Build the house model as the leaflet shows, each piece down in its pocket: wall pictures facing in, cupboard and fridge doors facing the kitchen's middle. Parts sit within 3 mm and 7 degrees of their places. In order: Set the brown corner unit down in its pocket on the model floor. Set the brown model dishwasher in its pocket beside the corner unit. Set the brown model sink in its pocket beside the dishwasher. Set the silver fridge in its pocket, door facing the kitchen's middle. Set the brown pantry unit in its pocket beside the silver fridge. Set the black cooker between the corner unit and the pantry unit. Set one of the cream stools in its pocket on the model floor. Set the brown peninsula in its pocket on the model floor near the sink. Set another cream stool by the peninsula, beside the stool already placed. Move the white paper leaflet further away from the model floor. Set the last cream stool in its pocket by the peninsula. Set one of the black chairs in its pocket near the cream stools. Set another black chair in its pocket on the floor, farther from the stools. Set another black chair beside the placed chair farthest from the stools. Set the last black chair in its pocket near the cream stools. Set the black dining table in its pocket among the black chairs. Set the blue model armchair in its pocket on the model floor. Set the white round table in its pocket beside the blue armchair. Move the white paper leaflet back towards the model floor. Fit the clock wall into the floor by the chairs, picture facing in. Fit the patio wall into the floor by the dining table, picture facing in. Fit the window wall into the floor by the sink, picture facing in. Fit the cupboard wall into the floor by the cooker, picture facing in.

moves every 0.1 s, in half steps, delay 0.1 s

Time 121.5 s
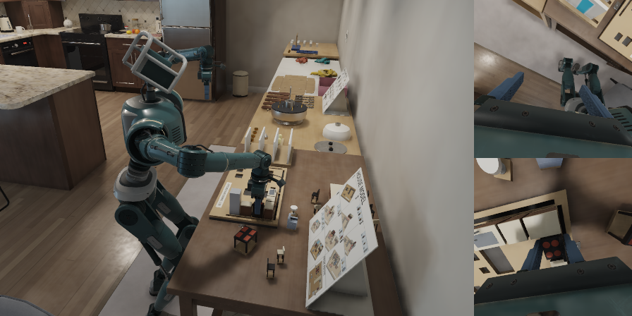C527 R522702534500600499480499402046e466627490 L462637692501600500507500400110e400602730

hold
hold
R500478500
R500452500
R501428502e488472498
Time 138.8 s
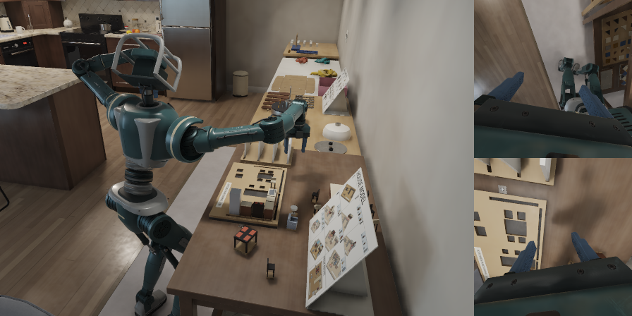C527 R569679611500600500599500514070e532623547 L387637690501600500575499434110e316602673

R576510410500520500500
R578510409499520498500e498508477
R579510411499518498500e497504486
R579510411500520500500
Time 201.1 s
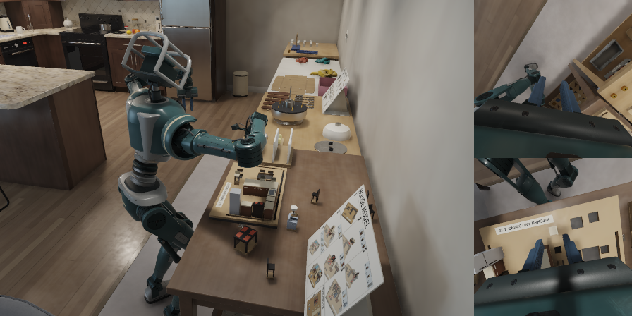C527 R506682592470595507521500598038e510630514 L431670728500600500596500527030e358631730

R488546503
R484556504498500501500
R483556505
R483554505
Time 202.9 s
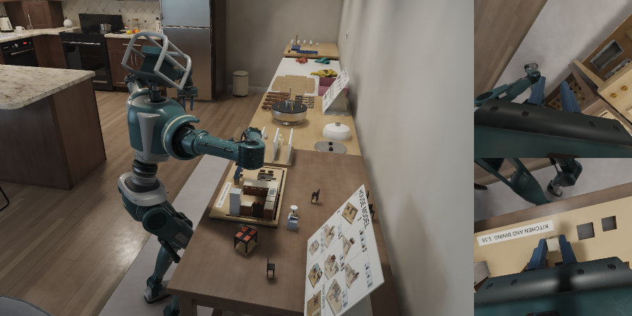C527 R500700593469595506520500598026e512634516 L431670728500600500596500527030e358631730

R500500500500500500494
hold
R500500500500500500494
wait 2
R500482500
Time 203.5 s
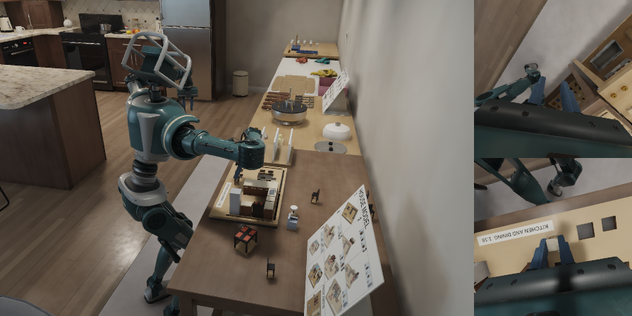C527 R500700593469595506520500598021e512634516 L431670728500600500596500527030e358631730

R506464500
R530462495e494488490
R558472488
R573484484
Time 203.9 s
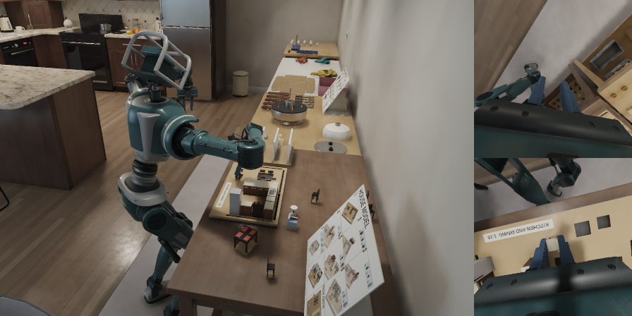C527 R503694592469595506521500598021e512632515 L431670728500600500596500527030e358631730

R575494483501500502500
R558506488
R534516493
R514514499
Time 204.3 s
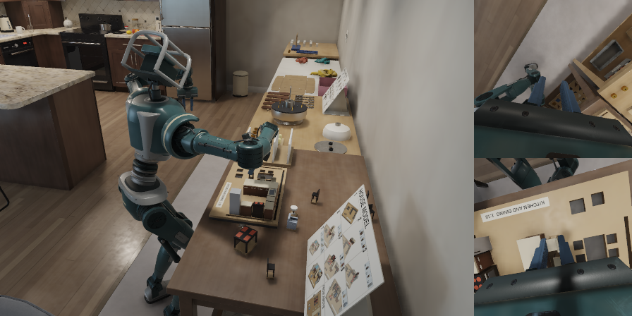C527 R517692589468594507521500598021e511632515 L431670728500600500596500527030e358630730

R504506500
hold
hold
hold
R494510500499498498500
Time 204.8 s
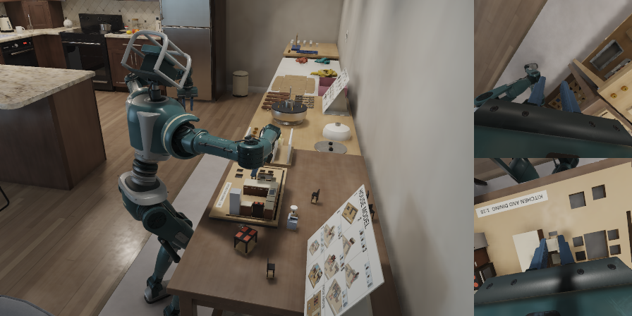C527 R519694589468595506520500598021e512633515 L431670728500600500596500527030e358630730

R489518500
R491522499
R493520498498500501500
R496518500
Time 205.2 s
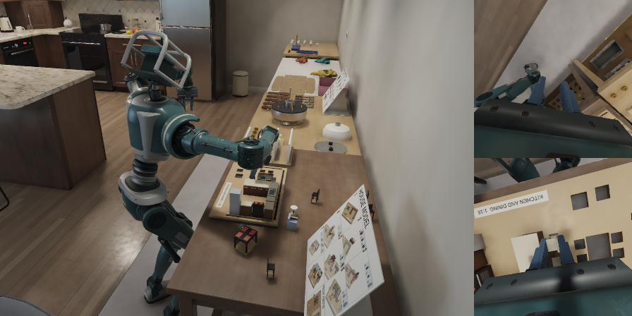C527 R518697589469595506520500598021e512633515 L431670728500600500596500527030e358630730

R498518501
R500518500
R502520499
R500514500
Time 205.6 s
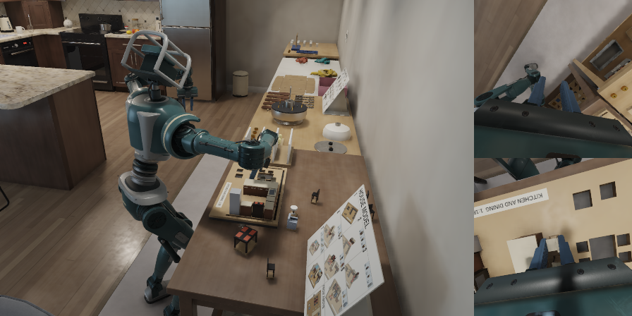C527 R517701589469595505520501598021e513634516 L431670728500600500596500527030e358630730

hold
hold
R500506500502500499510
R500506500502500499507
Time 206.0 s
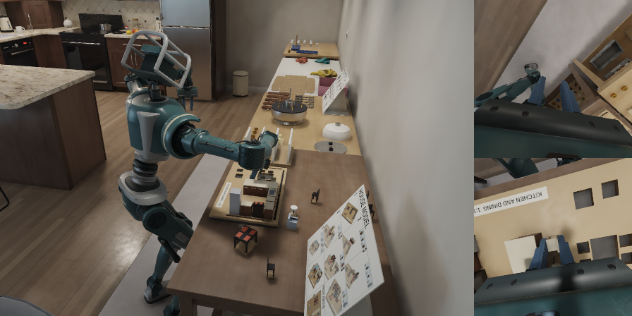C527 R517702589469595505519502598021e513634516 L431670728500600500596500527030e358630730

hold
hold
hold
hold
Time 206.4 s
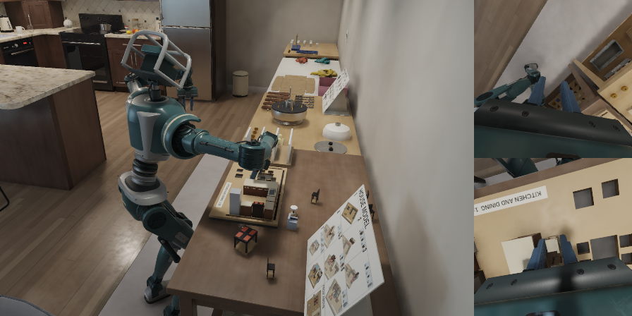C527 R517703589469595505519501598028e513634516 L431670728500600500596500527030e358631730

hold
R508476499
R516452498
R518444497e496480500
R516450498e499486503
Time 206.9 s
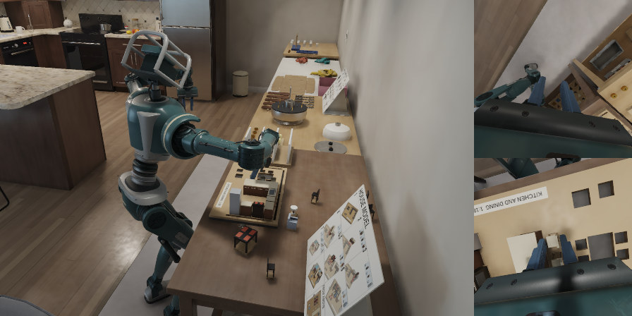C527 R519698588469595505519501598028e512634516 L431670728500600500596500527030e358630730

R511468500e501494502
Re501496502
hold
R500500500
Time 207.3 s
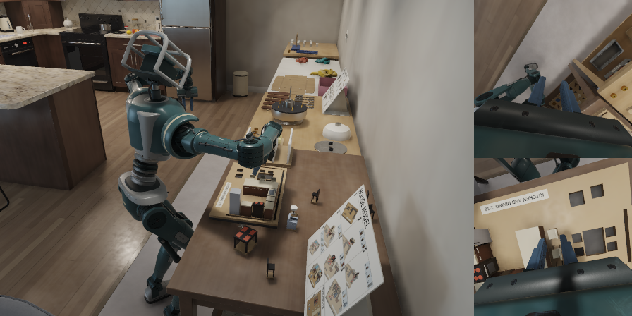C527 R521691588469595505520501598028e512631516 L431670728500600500596500527030e358631730

hold
R504500499499500498513
R522498491499502496500
R545496482498506494500
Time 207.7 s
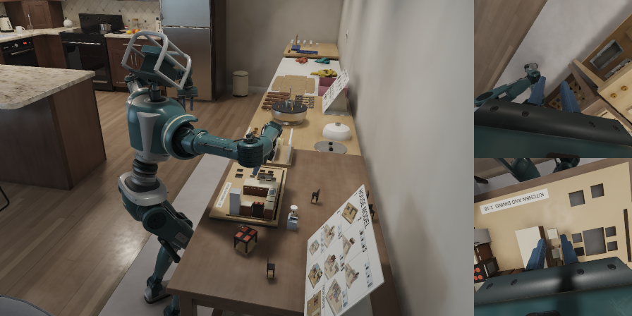C527 R521691588469595505519501598034e512631516 L431670728500600500596500527030e358631730

R571494474496510491500
R590492467493512488500
R602488464494514485500
R608488462494514485500
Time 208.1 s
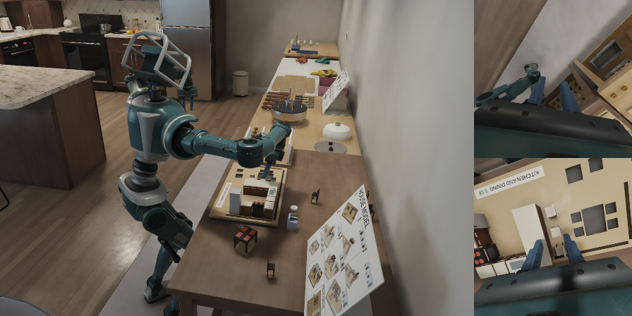C527 R535690583475597504526502597041e512631516 L431670728500600500596500527030e358631730

R609490459494514485500
R611490459494514485500e512486519
R609488459495516483500e512486521
R609488459495516483500e515484526
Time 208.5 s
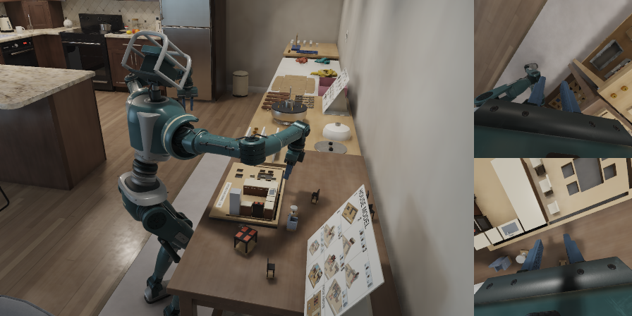C527 R557688574485599502536503593041e514630519 L431670728500600500596500527030e358631730

R606492463496514484500
R596494466497512486500
R570506475497510488500
R545514484499506492500
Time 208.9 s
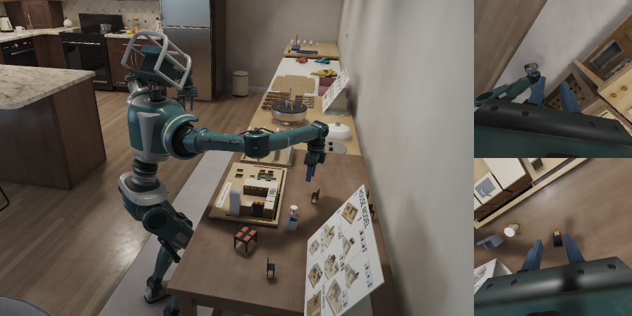C527 R577685566495600501545502589041e518627525 L431670728500600500596500527030e358631730

R523512493
hold
R500500500499500498500
R498500501
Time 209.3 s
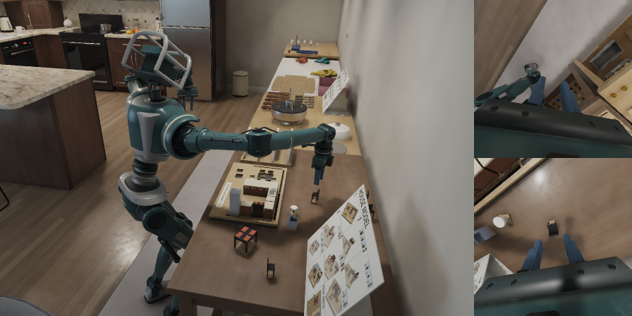C527 R585687563499600500548500587041e520628528 L431670728500600500596500527030e358631730

hold
hold
hold
R498524501
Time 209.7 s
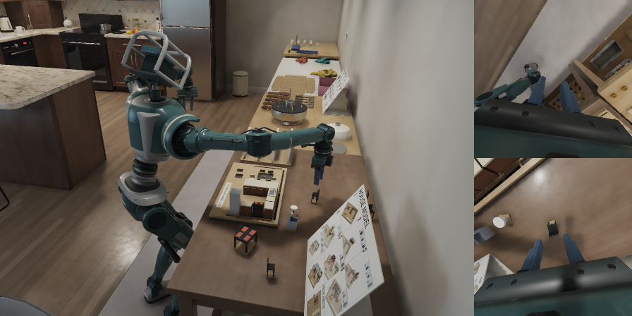C527 R585687563500600500549500587041e519628528 L431670728500600500596500527030e358631730

R498548501
R498562501
R498560501
R498556501
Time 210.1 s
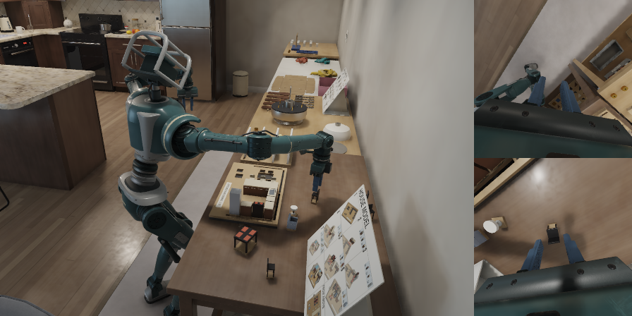C527 R585697564500600500548500587041e520630528 L431670728500600500596500527030e358631730

R500550500
R500530500
R500510500
R500500500
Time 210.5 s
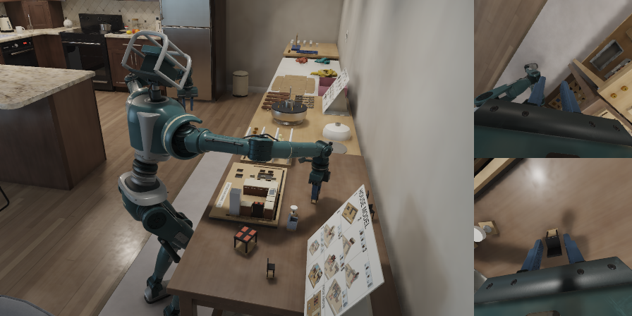C527 R584705564500600500548500587041e521634529 L431670728500600500596500527030e358631730

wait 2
R500500500500500500494
hold
R500500500500500500494
hold
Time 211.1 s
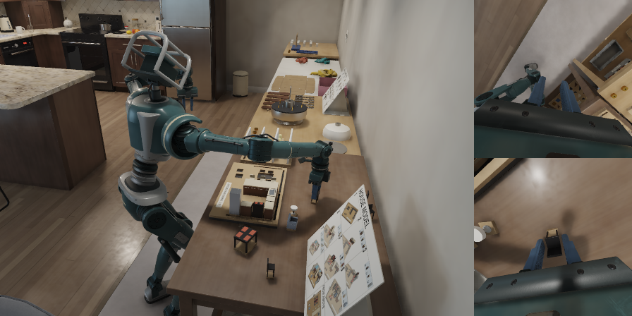C527 R584705564500600500548500587035e521634529 L431670728500600500596500527030e358631730

R500500500500500500494
hold
R500500500500500500494
hold
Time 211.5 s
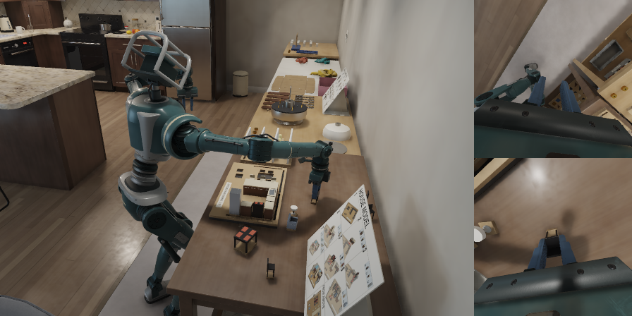C527 R584705564500600500548500587025e521634529 L431670728500600500596500527030e358631730

R500500500500500500494
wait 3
R500474500
R500448500
R498420501e494468496
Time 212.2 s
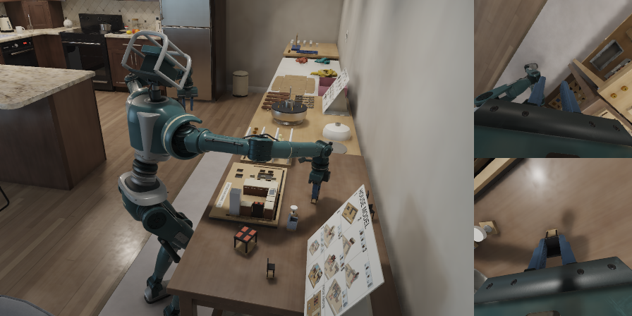C527 R584704563500600500548500587024e520633528 L431670728500600500596500527030e358631730

R495406504500504500500
R475406518500520500500
R451424534500538500500
R426454553501556502500
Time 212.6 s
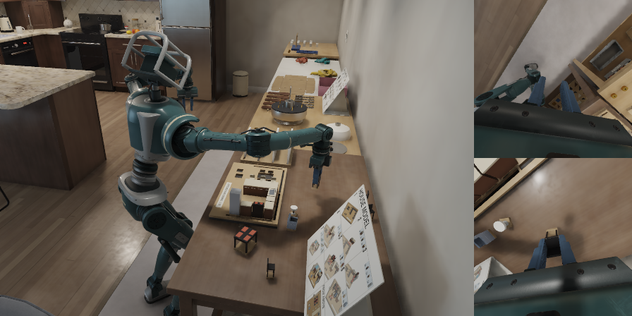C527 R584688564500600500551500586024e518627526 L431670728500600500596500527030e358631730

R412484565501568502500
R406500571501574502500
R404502572501574502500
R402502573501576502500e500486504
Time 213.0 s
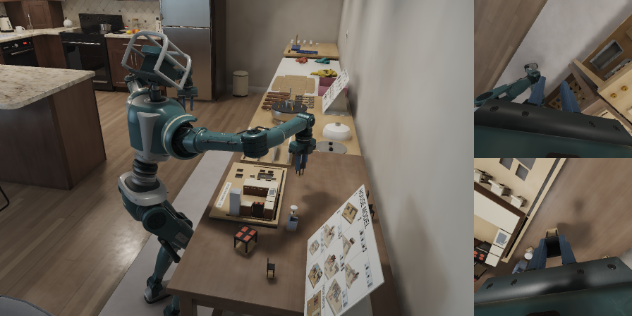C527 R565680578501600500585499552024e515626522 L431670728500600500596500527030e358631730

R402502573501576502500e503478514
R407510569501572502500
R418522560501564502500
R445542541501544502500
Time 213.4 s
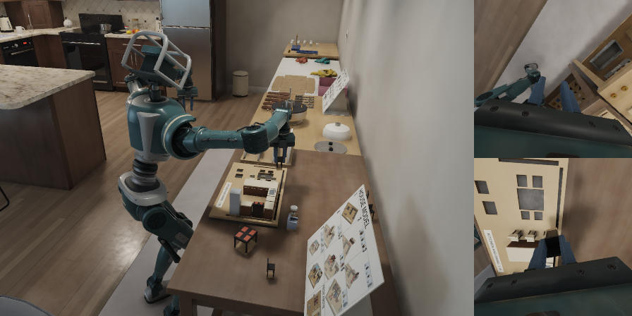C527 R545680593501600500600499501024e516622525 L431670728500600500596500527030e358631730

R472556522501522502500
R490560508503508501500
R496552501
R500530500
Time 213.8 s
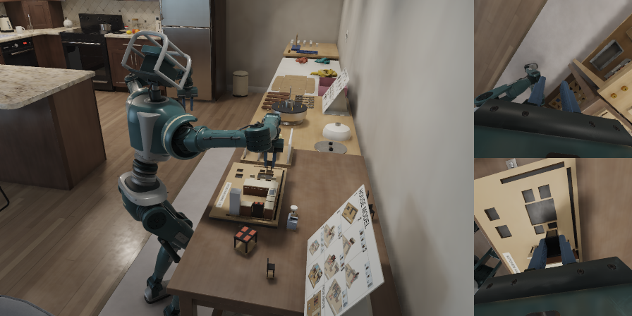C527 R538689599500600500598500481024e519624528 L431670728500600500596500527030e358631730

hold
R502500499
hold
hold
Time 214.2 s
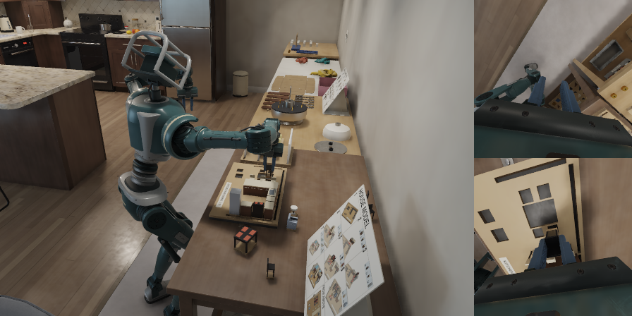C527 R538695599500600501598500480024e519625528 L431670728500600500596500527030e358631730

hold
R500512500
R500522500498502501500
R502524499
R503518501
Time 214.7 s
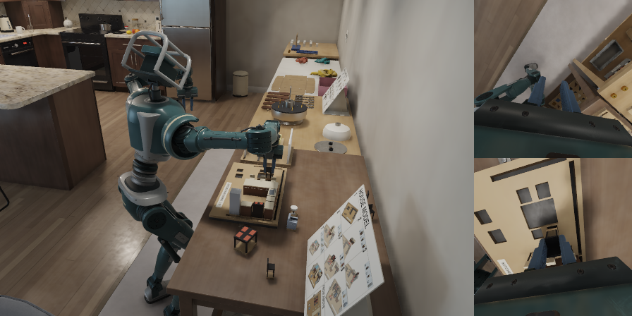C527 R538697599500600500598500479024e519626528 L431670728500600500596500527030e358631730

R501516502
R498516501
R500516500
R500516500
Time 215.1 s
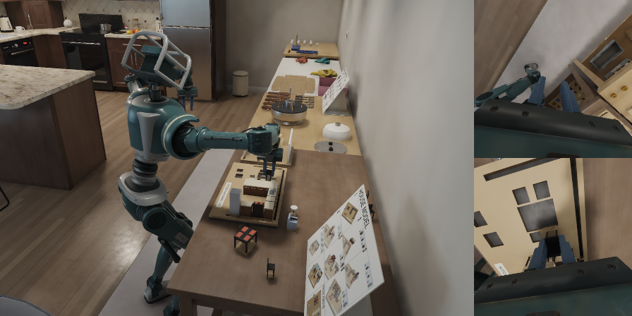C527 R538701599500600500598500479024e520627529 L431670728500600500596500527030e358631730

R500510500e501512497
R500504500
hold
hold
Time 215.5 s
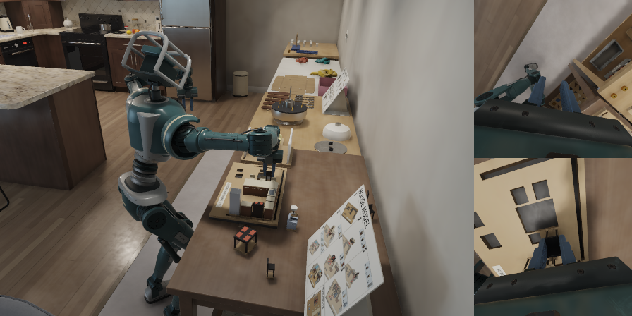C527 R538702599500600500598500479024e520628529 L431670728500600500596500527030e358631730

R500502500500500500512
hold
hold
hold
hold
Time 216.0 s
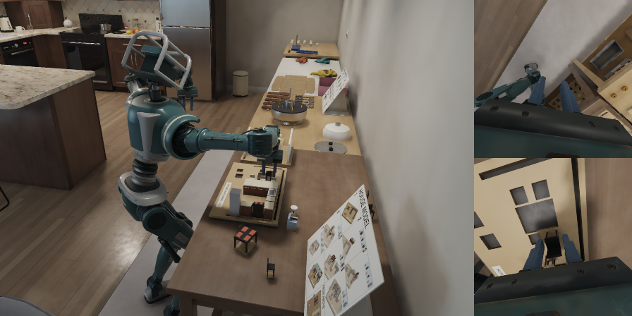C527 R538703599500600500598500479036e520629529 L431670728500600500596500527030e358631730

R500500500
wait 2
R500476500500500500505
R500448500
R500422500
R506412498499502498500
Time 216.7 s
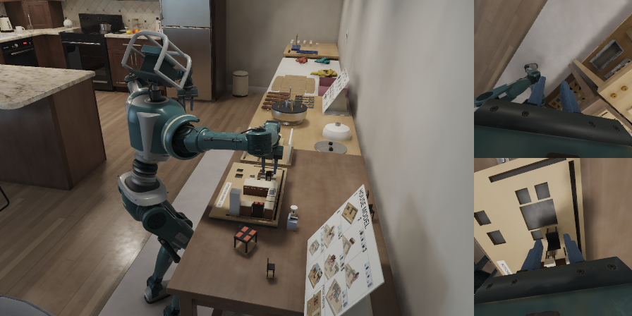C527 R538698599500600500598500479041e520627529 L431670728500600500596500527030e358631730

R535418486499518492500
R569438473498536484500
R599466461499552475500e492488490
R614488455501560470500e495494493
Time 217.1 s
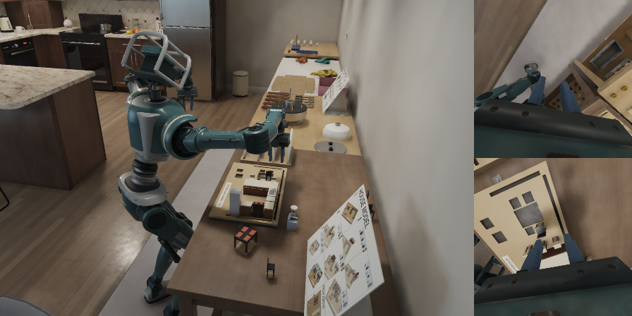C527 R548680595508600498592492463041e518624526 L431670728500600500596500527030e358631730

R619498453505562468500e498502494
R621500452507562467500e499504496
R621500452510560464500
R621498452513560463500
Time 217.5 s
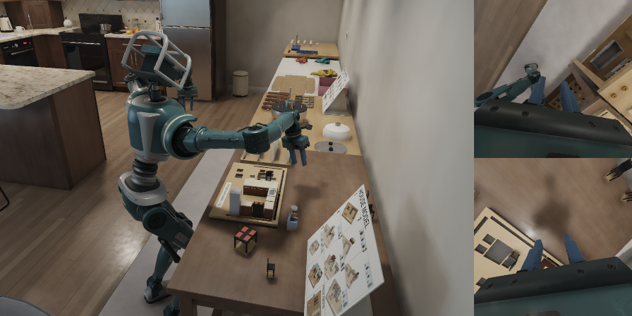C527 R572679585529595493563476426041e517623525 L431670728500600500596500527030e358631730

R621498452518558463500
R621498452521556462500
R620498455523556461500
R620498455528554461500e513508523
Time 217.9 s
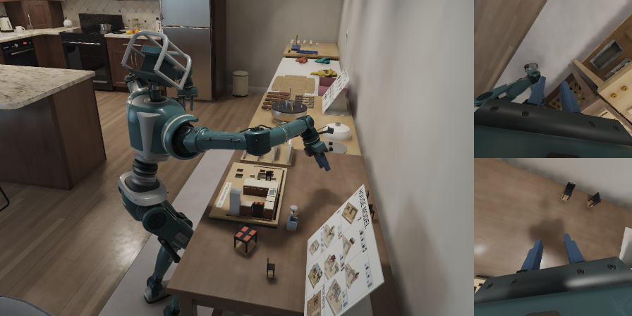C527 R598679574550586488519476405041e518626527 L431670728500600500596500527030e358631730

R616502457530548460500e517512528
R608510458528542463500e519516531
R581534470522530474500
R552556484513518484500
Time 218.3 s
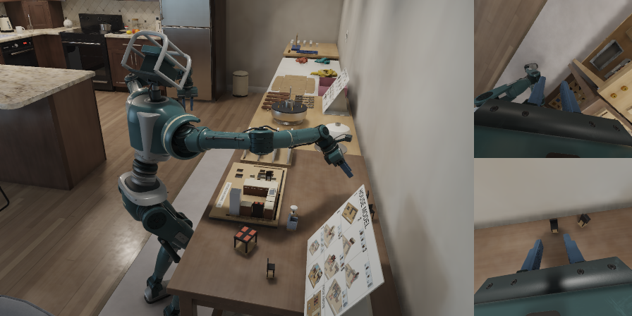C527 R620680565566574484482495402041e522628532 L431670728500600500596500527030e358631730

R528562493
R514556499
R504532500
R500512500
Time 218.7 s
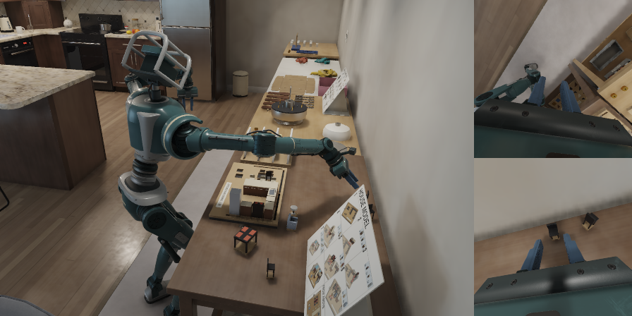C527 R626691563568571483477500403041e524633538 L431670728500600500596500527030e358631730

R498502501
hold
hold
hold
R516516496
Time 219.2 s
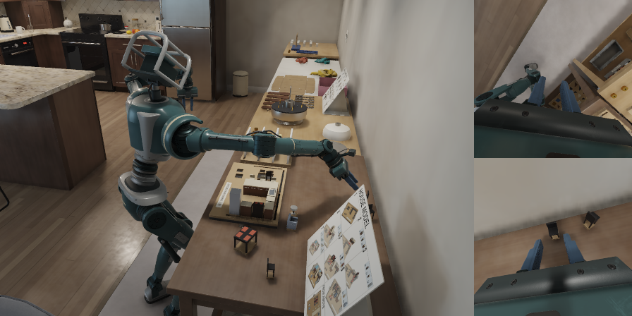C527 R626692563568571483477500403041e525634538 L431670728500600500596500527030e358631730

R531534492502500499500
R539544491
R540542493
R540538493
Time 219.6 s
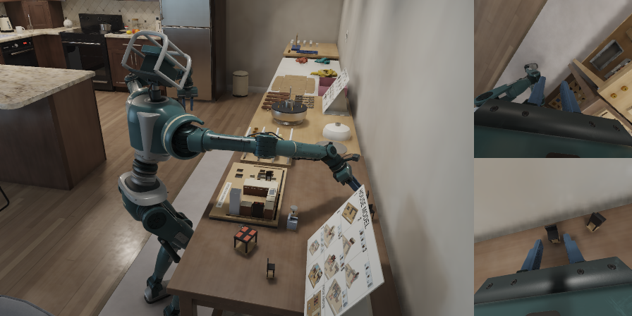C527 R631698562568571484477500403041e527638543 L431670728500600500596500527030e358631730

R534534493
R520522496
hold
R502498499
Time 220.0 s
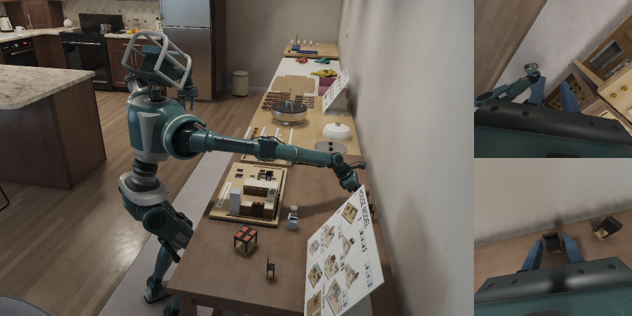C527 R638705561568571484477500403041e529647555 L431670728500600500596500527030e358631730

hold
hold
hold
R500500500500500500494
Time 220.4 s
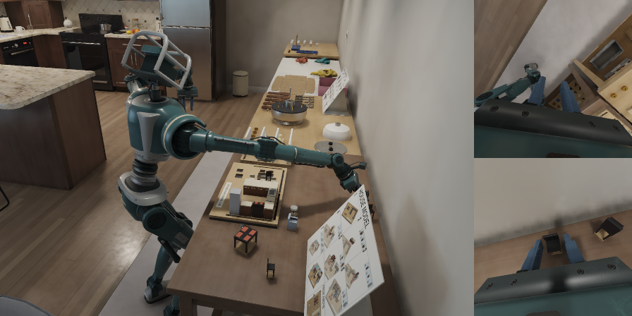C527 R638705561569571484477500403041e529647556 L431670728500600500596500527030e358631730

hold
hold
R500500500500500500494
hold
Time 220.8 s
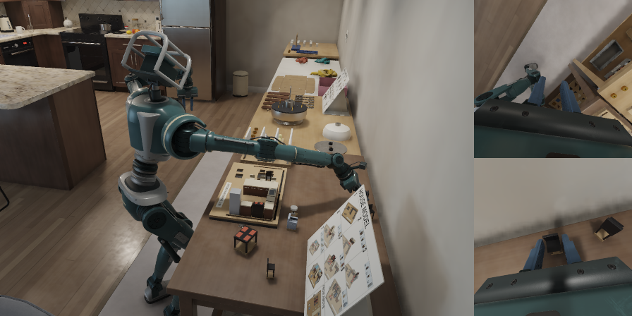C527 R638705561569571484477500403031e529648556 L431670728500600500596500527030e358631730

R500500500500500500494
hold
R500500500500500500494
hold
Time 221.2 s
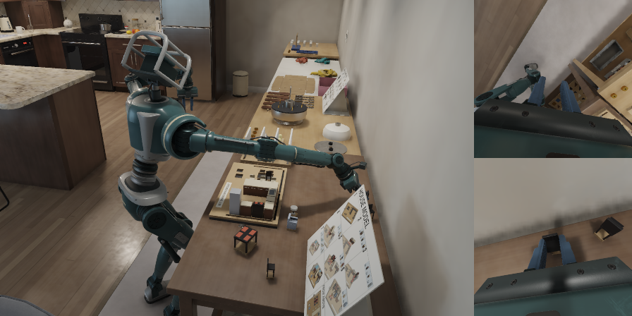C527 R638705561569571484477500403025e529648556 L431670728500600500596500527030e358631730

R500500500500500500494
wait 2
R498476501500498500500
R493454505498496501500
R467454519497486508500
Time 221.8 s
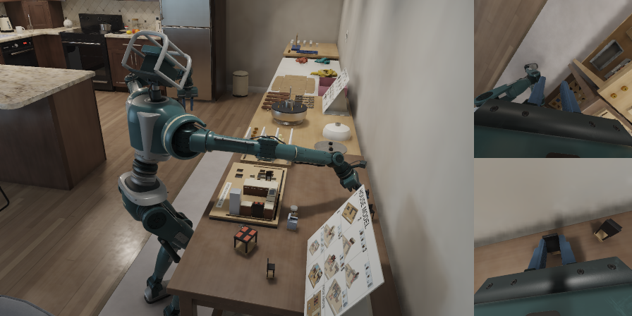C527 R638701561569571484478500403024e529646555 L431670728500600500596500527030e358631730

R440474539497474514500
R418486549497464519500
R403492560495456521500e476466428
R391496568495448521500e474476433
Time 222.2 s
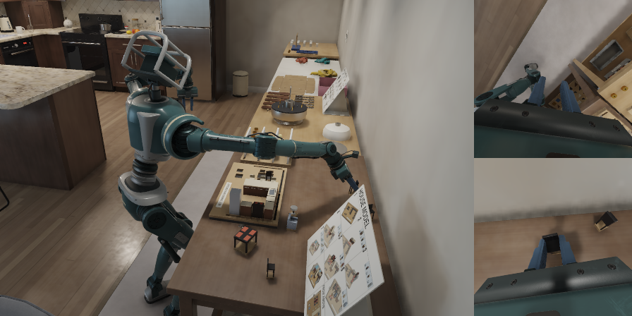C527 R625696569563577496498496400024e526637540 L431670728500600500596500527030e358631730

R387498572498446518500e471488436
R387496572501444514500e471492443
R388494572503444514500
R387494572504444509500
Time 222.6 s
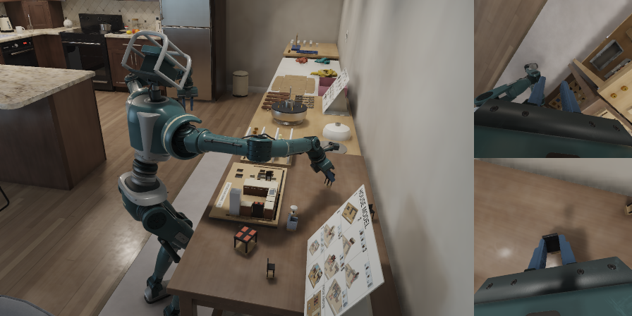C527 R604695583553583515532496405024e520633527 L431670728500600500596500527030e358631730

R387494572505444507500
R387494572508444503500
R389492574511444500500
R388492572514444497500
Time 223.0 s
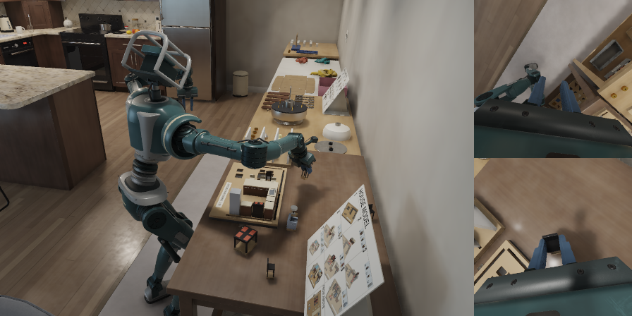C527 R578694600537584539570502429024e515634519 L431670728500600500596500527030e358631730

R387492572515444494500
R388492570516446492500e492504490
R393492568517450489500e497502497
R409496557517458489500e499504498
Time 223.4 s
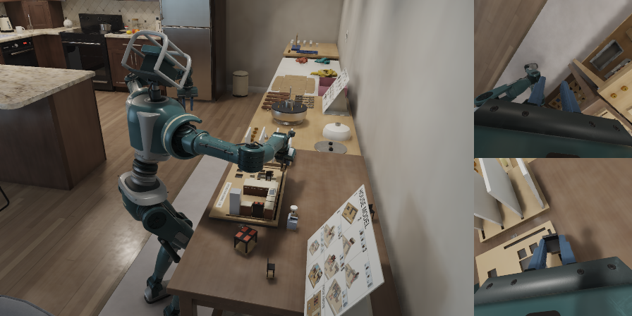C527 R557692613524579557590503457024e512636516 L431670728500600500596500527030e358631730

R434510541514470492500e501506502
R464516523509484496500
R485510510504494499500
hold
